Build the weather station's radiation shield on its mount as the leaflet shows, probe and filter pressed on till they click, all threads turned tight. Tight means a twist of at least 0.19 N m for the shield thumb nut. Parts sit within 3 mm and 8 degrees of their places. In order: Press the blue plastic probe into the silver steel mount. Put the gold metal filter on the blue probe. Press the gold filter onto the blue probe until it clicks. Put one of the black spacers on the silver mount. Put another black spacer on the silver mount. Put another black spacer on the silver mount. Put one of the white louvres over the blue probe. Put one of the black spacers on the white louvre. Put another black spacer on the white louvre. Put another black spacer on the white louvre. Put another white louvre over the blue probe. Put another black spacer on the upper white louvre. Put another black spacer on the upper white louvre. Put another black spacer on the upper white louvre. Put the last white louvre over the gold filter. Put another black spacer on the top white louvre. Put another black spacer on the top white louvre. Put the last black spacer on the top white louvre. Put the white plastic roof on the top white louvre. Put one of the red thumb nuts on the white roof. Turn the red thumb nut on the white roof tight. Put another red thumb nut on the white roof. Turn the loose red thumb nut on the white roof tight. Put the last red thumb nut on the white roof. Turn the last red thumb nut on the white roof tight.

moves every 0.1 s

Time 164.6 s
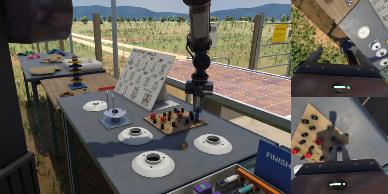C519 R556597486500600500597500474015e536480431 L369505555500600500594500466110e319424499

R489462499500497500500
R472463501500493500500
R454469502500488500500
R444474503500485500500
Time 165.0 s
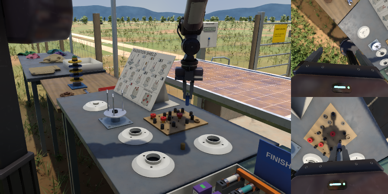C519 R542582486501600500599500488015e538475423 L369505555500600500594500466110e319424499

R440476504499484501500e500492503
R440478504499484501500e499491510
R440479503500484500500e498493515
R440479502500484500500e498495517
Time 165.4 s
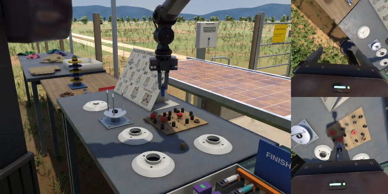C519 R515572488501600500599499513015e538471425 L369505555500600500594500466110e319424499

R440479503500483501500e496494525
R440482503500483501500e493492533
R438485503500483500500
R437491503500483500500
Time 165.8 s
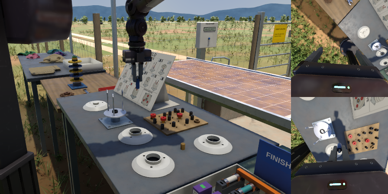C519 R488565490501600500592499538015e535468438 L369505555500600500594500466110e319425499

R439497503500484501500
R447506502500486501500e478502546
R458515502500488500500
R475526500500493500500
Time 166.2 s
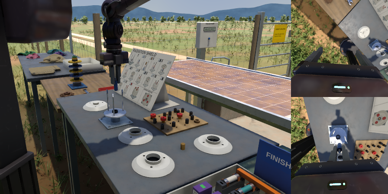C519 R467570492501600500583500556015e526469458 L368505556500600500594500466110e319424499

R491533499
R500536498
R502535498
R501529499e495515505
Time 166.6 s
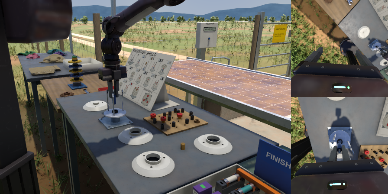C519 R466586492500600500583500556015e523479462 L369505555500600500594500466110e319424499

R500522499e497509504
R500512499
hold
hold
hold
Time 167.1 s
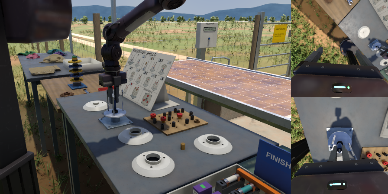C519 R466590492500600500582500557015e522481463 L368505556500600500594500466110e319424499

hold
hold
hold
R501500499
hold
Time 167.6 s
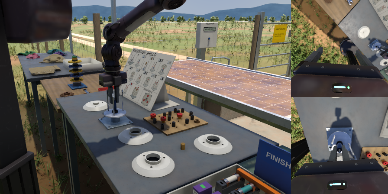C519 R466590492500600500583500556015e522481463 L368505556500600500594500466110e319424499

hold
hold
R501501498
R501502498500499500500
R500502498
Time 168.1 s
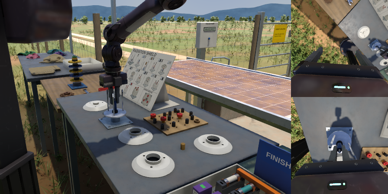C519 R466591492500600500582500557015e522482463 L368505555500600500594500466110e319424499

hold
R500501499
R500501499
R500502499
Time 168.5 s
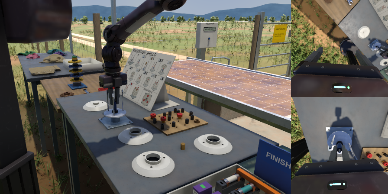C519 R466592492500600500582500557015e522482463 L368505556500600500594500466110e319424499

R500503499
hold
hold
hold
R501502498
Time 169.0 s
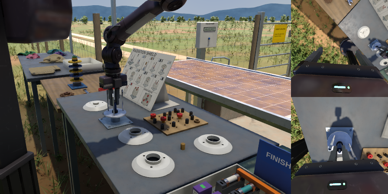C519 R466593492500600500582500557015e521483463 L368505556500600500594500466110e319424499

R501504498
R500505499
R500506499
R500507499
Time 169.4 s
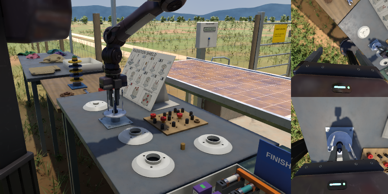C519 R466593491501600500582500557015e521483464 L368505555500600500594500466110e319424499

R500509499
hold
hold
R500505498
R500502498500500501510
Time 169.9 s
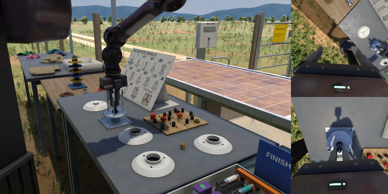C519 R466594492500600500582500557015e521484463 L368505555500600500594500466110e319424499

R500501498
hold
hold
hold
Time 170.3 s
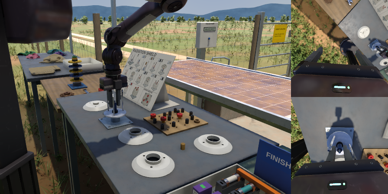C519 R466594491500600500582500557025e521484463 L368505556500600500594500466110e319424499

hold
hold
hold
R500490500
R500478499
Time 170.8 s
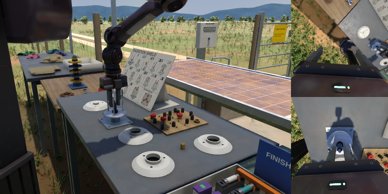C519 R466592491500600500582500557025e522483463 L368505556500600500594500466110e319424499

R500461499e504478497
R501450498e505470495
R504456496e508477491
R508468491500500500509e509484486
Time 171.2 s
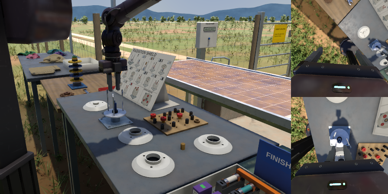C519 R467574491500600500582500557025e525473459 L368505555500600500594500466110e319424499

R522484479
R537497468
R545507461
R546512458
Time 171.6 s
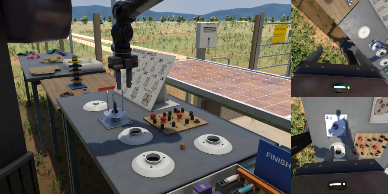C519 R481571479500600500582500557034e535471439 L368505556500600500594500466110e319424499

R545516459
R544519460
R543521461
R543522462
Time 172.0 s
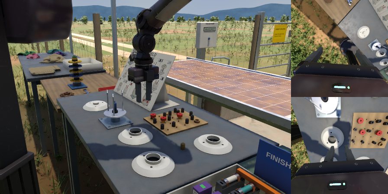C519 R501580461499600500582501557034e537475407 L369505555500600500594500466110e319424499

R544523462
R543523461
R542523462
R540523464e491495480
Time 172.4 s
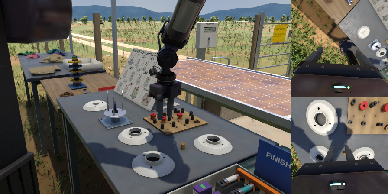C519 R520590444499600500582501557034e531476386 L369505555500600500594500466110e319424499

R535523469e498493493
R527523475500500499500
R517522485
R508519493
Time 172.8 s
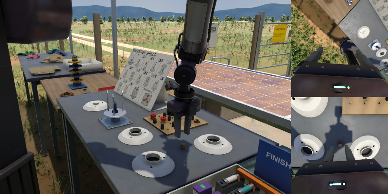C519 R533601433500600500582500557034e530474385 L369505555500600500594500466110e320424499

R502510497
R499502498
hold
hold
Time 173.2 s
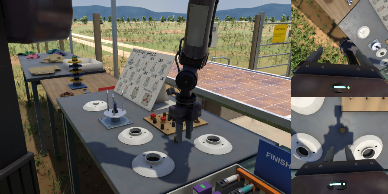C519 R533604433500600500582500557034e531474387 L369505555500600500594500466110e319424499

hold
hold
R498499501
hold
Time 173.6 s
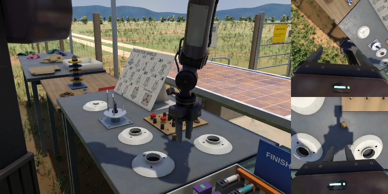C519 R533604433500600500582500557034e531475387 L369505555500600500594500466110e320424499

R498499500
hold
hold
R498493501
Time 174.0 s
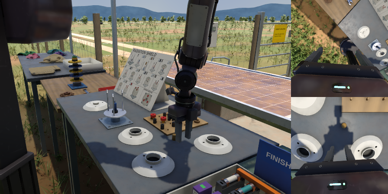C519 R533603433500600500582500557034e531475387 L369505555500600500594500466110e319424499

R497487505
R493485518
R489488530
R487497535
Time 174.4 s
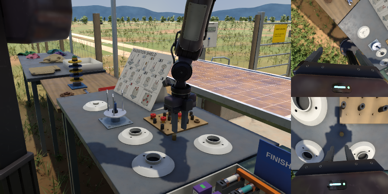C519 R529598443500600500582500557034e532475388 L369505555500600500594500466110e320424499

R489508531 L499500500
R493513518
R496513506
R498508500
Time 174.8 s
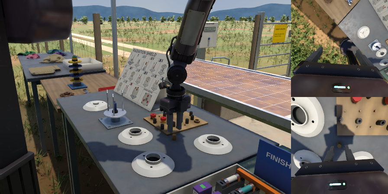C519 R527604450500600499582500557034e536478400 L369505556500600500594500466110e319424499

hold
hold
hold
R500505500
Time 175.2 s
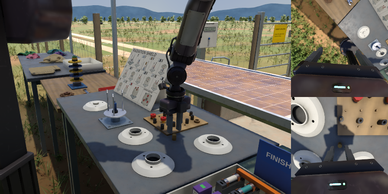C519 R527604450500600500582500557034e536478400 L369505555500600500594500466110e319424499

R500511500
R500513499
R499512499500500500466
R499507498
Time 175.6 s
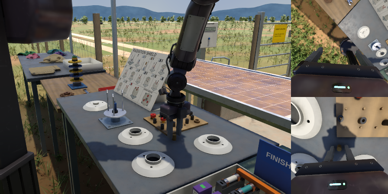C519 R527610450500600500582500557034e536480404 L369505555500600500594500466110e319424499

R499503498
hold
hold
hold
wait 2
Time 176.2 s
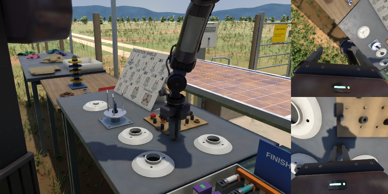C519 R527610450500600500582500557015e536481405 L369505555500600500594500466110e319424499

R499489500
R498477501
R488464506
R476455514
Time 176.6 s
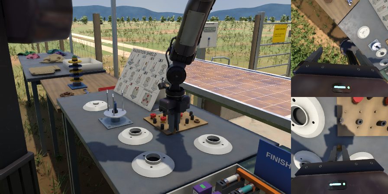C519 R525601451500600500582500557015e535478399 L369505555500600500594500466110e319424499

R465457522
R457462528
R453465531
R453467531
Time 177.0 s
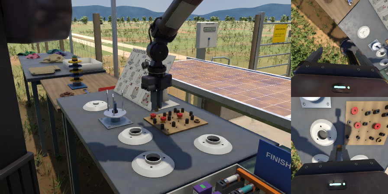C519 R508583463500600500582500557015e537478405 L369505555500600500594500466110e320424499

R452470531e504501552
R451474531e501498560
R449480532e494498568
R447486533e486498572
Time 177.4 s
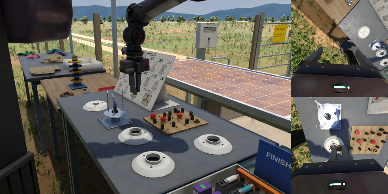C519 R487572478500600500582500557015e537478431 L369505555500600500594500466110e319424499

R449495532e479496570
R454504529e474496562
R468516520e478505542
R483526510e484512524
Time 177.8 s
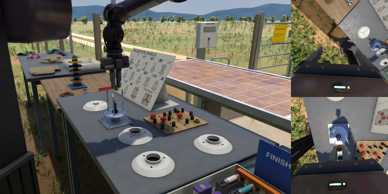C519 R468574491501600499582500557015e526477457 L368505556500600500594500466110e319424499

R494528502
R500522499
R501513498
hold
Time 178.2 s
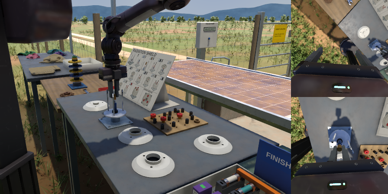C519 R466584492500600500582500557015e524482460 L369505555500600500594500466110e319424499

hold
hold
hold
hold
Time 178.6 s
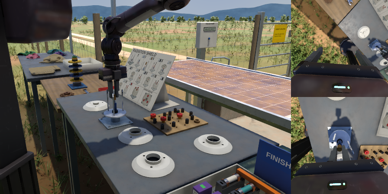C519 R466584492500600500582500557015e524482460 L368505555500600500594500466110e319424499

R502499498
hold
hold
hold
R499501498
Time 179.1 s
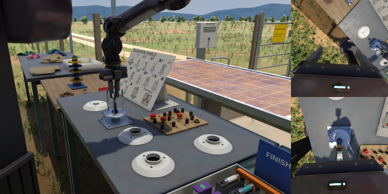C519 R466584491500600500582500557015e524482459 L369505555500600500594500466110e319424499

R499502498
R500502499
hold
R500501499
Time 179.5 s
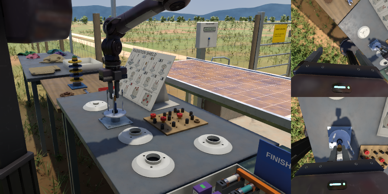C519 R466585491500600500582500557015e524483460 L368505555500600500594500466110e319424499

R500501499
R501502499
R501503499
hold
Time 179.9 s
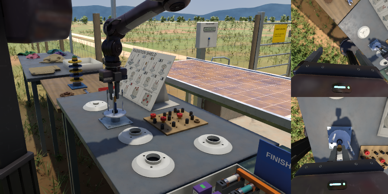C519 R466586491500600500582500557015e524484460 L368505555500600500594500466110e319424499

hold
hold
R500503499
R500506499
R500506498
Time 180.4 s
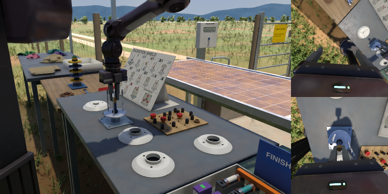C519 R466587492500600500582500557015e524484460 L368505555500600500594500466110e319424499

R500505498
R500507498
R500509498
hold
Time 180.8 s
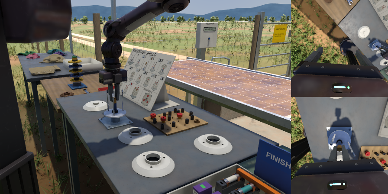C519 R466588492500600500582500557015e524485460 L368505555500600500594500466110e319424499

hold
R500505498
R500502498500500500510
R500501498
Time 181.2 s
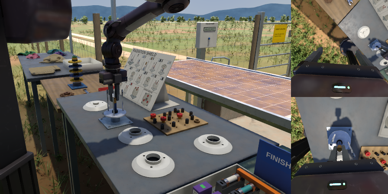C519 R466588492500600500582500557015e524485460 L368505555500600500594500466110e319424499

hold
hold
hold
hold
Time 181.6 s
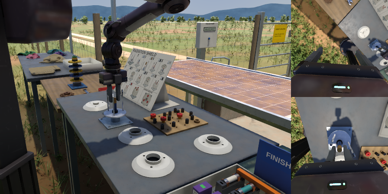C519 R466588491500600500582500557025e524485460 L369505555500600500594500466110e319424499

hold
hold
R500495499
R500491499
R501490498
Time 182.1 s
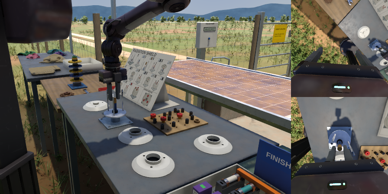C519 R466586491500600500582500557025e524484460 L368505555500600500594500466110e319424499

R501491498500500500475
R500494499
hold
hold
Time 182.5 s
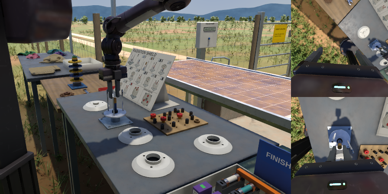C519 R466584491500600500582500557014e524483459 L369505555500600500594500466110e319424499

hold
hold
hold
R500502499
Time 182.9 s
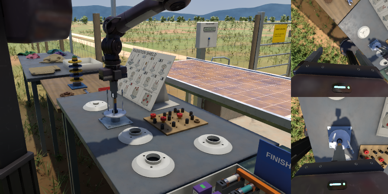C519 R466584491500600500582500557000e524483459 L369505555500600500594500466110e319424499

R500504499
R500505499
R501507499e498500503
R501510499
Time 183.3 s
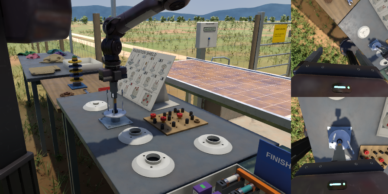C519 R466585491500600500582499558000e524483460 L368505555500600500594500466110e319424499

R501512499
hold
hold
R501508498
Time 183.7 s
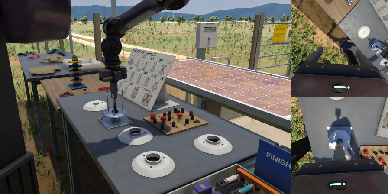C519 R466585491501600500582499558000e524483460 L368505555500600500594500466110e320424499

R501504498
R501501498
R501497498
hold
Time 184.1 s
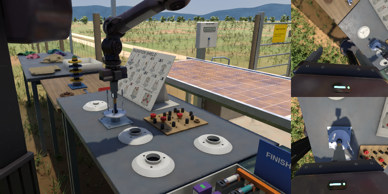C519 R466584492500600500582500557000e524483460 L369505556500600500594500466110e319424499

hold
R499499498
hold
R500498499500500500525
